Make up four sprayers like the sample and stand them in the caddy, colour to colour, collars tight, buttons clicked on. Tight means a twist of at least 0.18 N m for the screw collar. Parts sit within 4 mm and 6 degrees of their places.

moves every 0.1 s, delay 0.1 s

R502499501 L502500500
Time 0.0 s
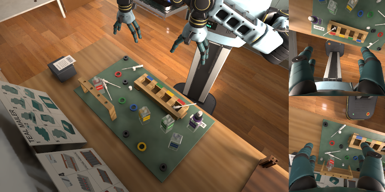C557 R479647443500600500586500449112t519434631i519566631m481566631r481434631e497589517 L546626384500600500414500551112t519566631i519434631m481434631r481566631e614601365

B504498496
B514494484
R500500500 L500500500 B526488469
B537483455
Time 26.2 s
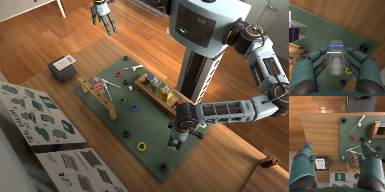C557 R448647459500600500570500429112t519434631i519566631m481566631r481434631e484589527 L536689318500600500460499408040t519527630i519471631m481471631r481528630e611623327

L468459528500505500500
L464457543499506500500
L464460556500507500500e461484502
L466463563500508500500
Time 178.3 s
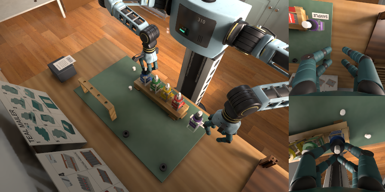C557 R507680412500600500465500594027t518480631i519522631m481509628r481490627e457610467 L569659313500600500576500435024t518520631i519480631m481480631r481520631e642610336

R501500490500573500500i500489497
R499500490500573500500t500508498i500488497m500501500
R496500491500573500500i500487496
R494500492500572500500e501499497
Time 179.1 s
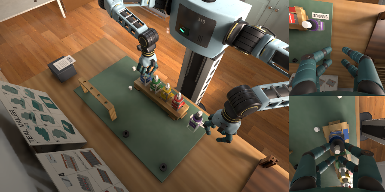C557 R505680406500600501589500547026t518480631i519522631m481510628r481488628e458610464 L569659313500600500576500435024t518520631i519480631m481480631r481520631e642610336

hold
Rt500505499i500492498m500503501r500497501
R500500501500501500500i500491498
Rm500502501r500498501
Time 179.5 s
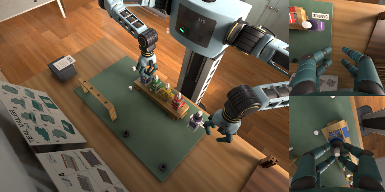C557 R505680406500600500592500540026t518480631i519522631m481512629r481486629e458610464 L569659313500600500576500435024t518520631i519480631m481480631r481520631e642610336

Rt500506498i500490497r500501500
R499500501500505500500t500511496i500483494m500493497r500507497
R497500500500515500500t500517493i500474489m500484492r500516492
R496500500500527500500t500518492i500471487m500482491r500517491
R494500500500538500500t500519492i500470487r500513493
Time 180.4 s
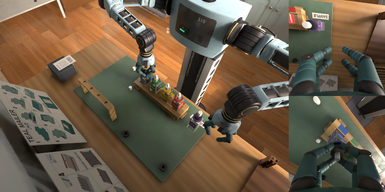C557 R503680406501600501600499491010t518487629i519513629m481505626r481494626e457610466 L569659313500600500576500435024t518520631i519480631m481480631r481520631e642610336

Rt500512496i500481492m500489495r500511496
R499501500499504500500i500484493m500490495r500509496
Rt500511496i500485494m500491496r500507497
Rt500509497i500488495m500494497r500504498
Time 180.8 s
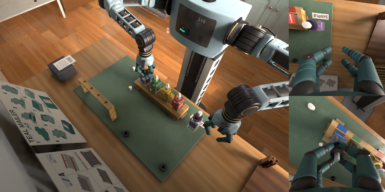C557 R502680406500600501598500479010t518486629i519512629m481506627r481494627e457610466 L569659313500600500576500435024t518520631i519480631m481480631r481520631e642610336

Rt500508497i500490496m500495498r500503498
Rt500503499i500496498m500501500r500497500
Rt500494501i500507501m500512503r500487503
Rt500487502i500514502m500520504r500480504
Rt500486502i500516503m500521504r500480504
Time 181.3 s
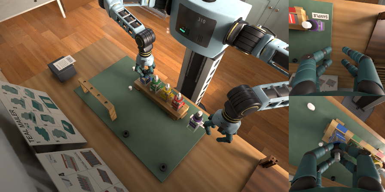C557 R502680406500600501598500479019t518481630i519515629m481514629r481484629e457610466 L569659313500600500576500435024t518520631i519480631m481480631r481520631e642610336

Rt500491501i500516503m500518503r500487502
Rt500497500i500513502m500509501r500495501
Ri500503500m500502500
R501499502500498500500i500499500m500498500
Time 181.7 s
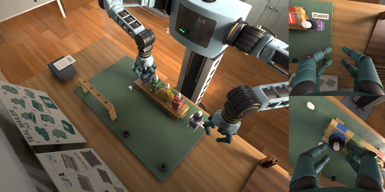C557 R502680406500600500598500478042t518472631i519531632m481530632r481473631e457611466 L569660313500600500576500435024t518520631i519480631m481480631r481520631e642610336

R502499501500488500500e501497497
R504499501500475500500i500498500m500498500
R507500501500459500500
R508500502500449500500
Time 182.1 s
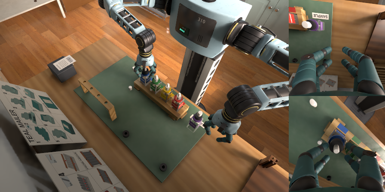C557 R503680406500600501600500500040t518472631i519528632m481528632r481473632e458610465 L569659313500600500576500435024t518520631i519480631m481480631r481520631e642610336

R508500503500448500500
R507500504499454500500
R505500504499469500500e500498500
Rt500506500i500494500m500494500r500506500
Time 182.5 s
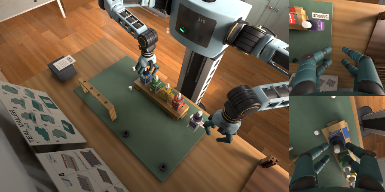C557 R505680406500600500587500549040t518472631i519528632m481528632r481473632e458610464 L569660313500600500576500435024t518520631i519480631m481480631r481520631e642610336

R501499502
Rt500506500i500494500m500494500r500506500
Rt500505500i500494500m500494500r500505500
Rt500507498i500489497m500490497r500510497
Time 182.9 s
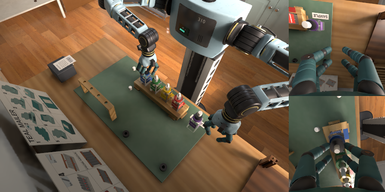C557 R506680406500600500584500554030t518478632i519524632m481521632r481479632e458610464 L569660313500600500576500435024t518520631i519480631m481480631r481520631e642610336

Rt500513495i500478492m500481492r500519492
R500500501500502500500t500518492i500472487m500476488r500524488
R498500500500515500500i500472487
R496500499500529500500t500519493i500470487m500487494r500513494
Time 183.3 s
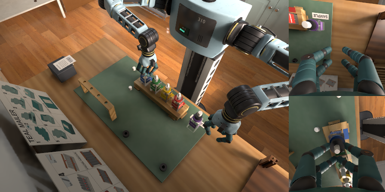C557 R506680406500600500585500553026t518480630i519522631m481506626r481494625e458610464 L569659313500600500576500435024t518520631i519480631m481480631r481520631e642610336

R494499499500541500500r500512495
R493499500500545500500
R495500501500535500500t501515495i500475490m500491496r500509496
R497500501t501517494i500473488m500489494r500511494
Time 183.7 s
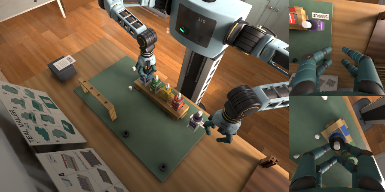C557 R504680406500600500599500510013t518485629i519515630m481506626r481495626e457610465 L569660313500600500576500435024t518520631i519480631m481480631r481520631e642610336

Rt501515494i500476488m500486493r500514493
Rt500504499i500489496m500493498r500506498
Rt500497503i500503503m500501502r500499502
Rt500494503i500508504m500506503r500494503
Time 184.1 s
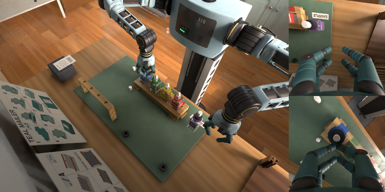C557 R503680405500600500600500503000t518492628i519505627m481506628r481494627e457610465 L569659313500600500576500435024t518520631i519480631m481480631r481520631e642610336

R500500502t500494503i500509504m500507503r500493503
Rt500490502i500514504m500511503r500488503
Rt500487502i500519504m500515502r500484502
Rt500487501i500520503m500515501r500485501
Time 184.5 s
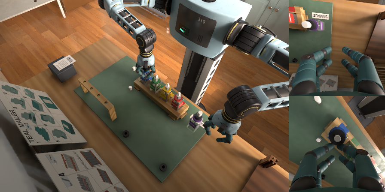C557 R503680405500600500600500502014t518481631i519511629m481517631r481483631e457610465 L569660313500600500576500435024t518520631i519480631m481480631r481520631e642610336

Ri500520503
Ri500509501
Ri500503500
hold
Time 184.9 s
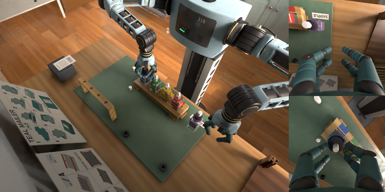C557 R503680406500600500600500503039t518473631i519528631m481527631r481473631e457610465 L569659313500600500576500435024t518520631i519480631m481480631r481520631e642610336

R501499501500492500500
R504499502500478500500e501498497
R506500503500464500500e500497498
R507500504500455500500e501496497
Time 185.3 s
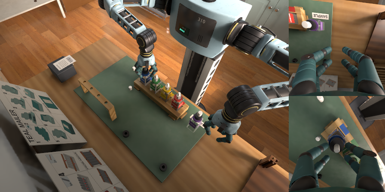C557 R504680406500600500598500520039t518472631i519528631m481527631r481473631e458610465 L569660313500600500576500435024t518520631i519480631m481480631r481520631e642610336

R506500503500460500500e500499498
R504500503500473500500
Rt500506500i500495500m500495500r500505500
hold
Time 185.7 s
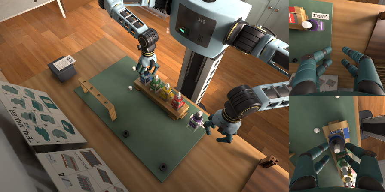C557 R505680406500600500585500553037t518473631i519527631m481527631r481473631e458610464 L569659313500600500576500435024t518520631i519480631m481480631r481520631e642610336

Rt500506500i500495500m500495500r500505500
Rt500505500i500495500m500495500r500505500
Rt500504499i500496499m500496499r500504499
Rt500509497i500486496m500487496r500512496
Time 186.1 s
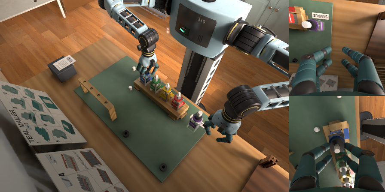C557 R506680406500600500584500554029t518479632i519524631m481521631r481479631e458610464 L569660313500600500576500435024t518520631i519480631m481480631r481520631e642610336

Rt500515494i500477491m500480492r500520492
Rt500515494i500476491m500481492r500519492
R499499500500508500500t500515494i500474490m500486494r500514494
R497499499500523500500t500515494i500474489m500492496
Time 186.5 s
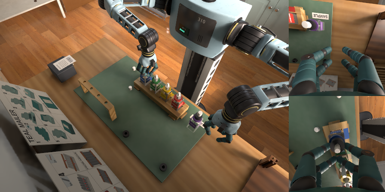C557 R505680406500600500585500553026t518481631i519523631m481506626r481494626e458610464 L569659313500600500576500435024t518520631i519480631m481480631r481520631e642610336

R495499499500536500500t500516494i500473489
R493500499500545500500m500492496r500508496
R494500500500540500500i500473489r500509496
R496500501500527500500t501510496i500482493m500499499r500502499
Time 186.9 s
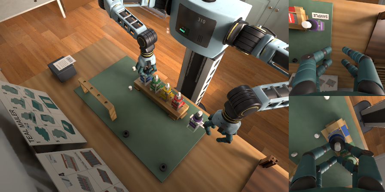C557 R504680406500600501599500514023t518482630i519521631m481506626r481494626e458610465 L569660313500600500576500435024t518520631i519480631m481480631r481520631e642610336

Rt501512496i500480492m500496498r500504498
Rt500509497i500485494m500493497r500507497
Rt500507497i500489494m500491495r500509495
R500500502t500509497i500490496m500487495r500512495
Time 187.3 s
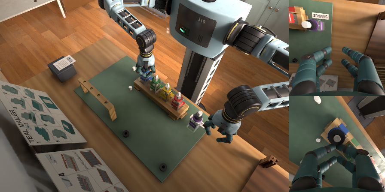C557 R503680405500600501600500502000t518492626i519504625m481506626r481494626e457610465 L569660313500600500576500435024t518520631i519480631m481480631r481520631e642610336

Rt500507499i500493498m500490497r500510497
Rt500505500i500495500m500493498r500507498
Rt500497501i500503501m500501500r500499500
Rt500486503i500515504m500514503r500486503
Rt500480503i500522505m500521504r500479504
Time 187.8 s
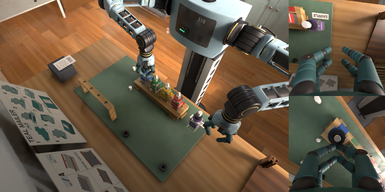C557 R503680405500600501600500503000t518492628i519505626m481506627r481494627e457610465 L569660313500600500576500435024t518520631i519480631m481480631r481520631e642610336

Rt500480503i500523504
Rt500484502i500515502
Rt500495501i500506501
Rt500501500i500501500
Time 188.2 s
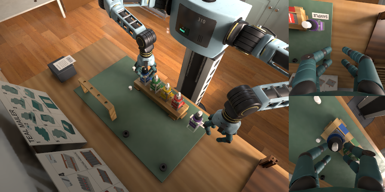C557 R503680406500600501600500503042t518470631i519528631m481526631r481474631e457611465 L569659313500600500576500435024t518520631i519480631m481480631r481520631e642610336

R501499501499495500500
R503499502499482500500m500501500e502497497
R505500502499468500500
R507500503500457500500
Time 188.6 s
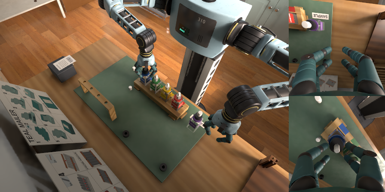C557 R504680406500600500599500512040t518472631i519528631m481527631r481473631e458610465 L569659313500600500576500435024t518520631i519480631m481480631r481520631e642610336

R507500504500457500500
R505500503500469500500
Rt500505500i500495500m500495500r500505500
hold
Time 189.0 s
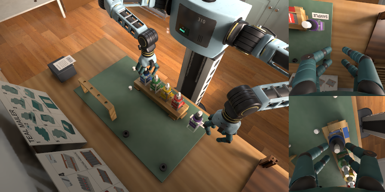C557 R505680406500600500586500551039t518472631i519528631m481527631r481473631e458610464 L569660313500600500576500435024t518520631i519480631m481480631r481520631e642610336

Rt500505500m500495500r500505500
Rt500505500i500495500m500495500r500505500
Rt500503500i500499500m500497500r500502500
Rt500506498i500489497m500490497r500510497
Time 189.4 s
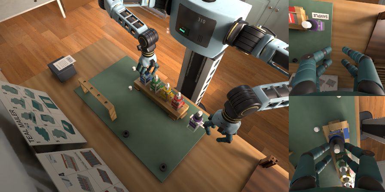C557 R506680406500600500584500554030t518478631i519524631m481521631r481479631e458610464 L569659313500600500576500435024t518520631i519480631m481480631r481520631e642610336

Rt500510496i500482494m500484494r500516494
Rt500512495i500479492m500483493r500518493
R500499501500504500500t500514495i500477492m500486494r500515494
R498499500500518500500
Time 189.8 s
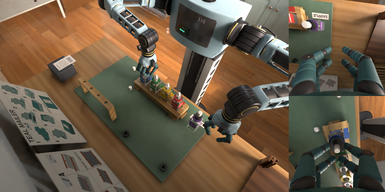C557 R506680406500600500584500554026t518480630i519522631m481507626r481494626e458610464 L569660313500600500576500435024t518520631i519480631m481480631r481520631e642610336

R495499500500532500500t500514496m500494498r500506498
R493500499500543500500t500512497i500481494m500497499r500503499
R493500500500543500500t500513496i500479492m500494498r500505498e499498504
R495500500500531501500t500509497i500484494m500498499r500501499
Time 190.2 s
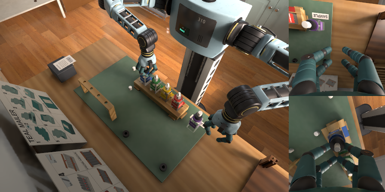C557 R504680406501600500597499524024t518481630i519521631m481507626r481494626e457610465 L569660313500600500576500435024t518520631i519480631m481480631r481520631e642610336

Rt501507498i500487496m500501501r500499501
Rt501508498i500488496m500496499r500504499
R500500502500502500500t500507498i500489496m500493497r500507497
Rt500508497i500488495m500491496r500509496
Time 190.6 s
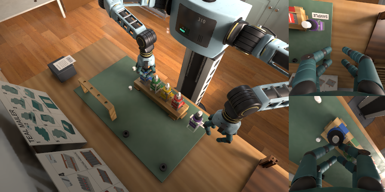C557 R503680405500600500600500503006t518488628i519511628m481507627r481494627e458610465 L569660313500600500576500435024t518520631i519480631m481480631r481520631e642610336

Rt500506498i500489496m500492497r500508497
Rt501503499i500492497m500494498r500506498
Rt501501500i500494498m500496499r500504499
Rt500497501i500499499m500501500r500499500
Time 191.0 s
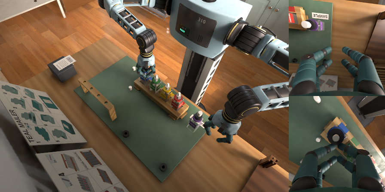C557 R503680405500600500600500502002t518491628i519509628m481506627r481494627e458610465 L569660313500600500576500435024t518520631i519480631m481480631r481520631e642610336

Rt500489502i500509502m500512502r500488502
Rt500483503i500517503m500519503r500480503
Rt500485502i500518503m500519503r500481503
Ri500512502
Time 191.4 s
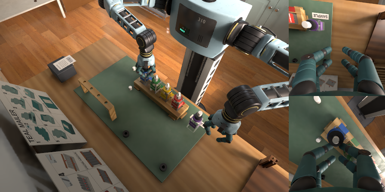C557 R503680406500600500600500502025t518478630i519519630m481518630r481482630e458610465 L569659313500600500576500435024t518520631i519480631m481480631r481520631e642610336

hold
R500499501
R500499502500498500500
R502499502500486500500
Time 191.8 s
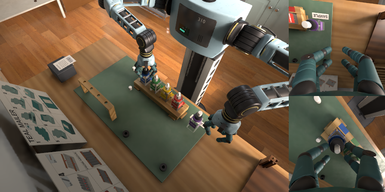C557 R503680406500600500600500503039t518472631i519527631m481527631r481473631e458610465 L569660313500600500576500435024t518520631i519480631m481480631r481520631e642610336

R504500502500472500500
R507500503499460500500
R507500503499455500500
R506500503500465500500
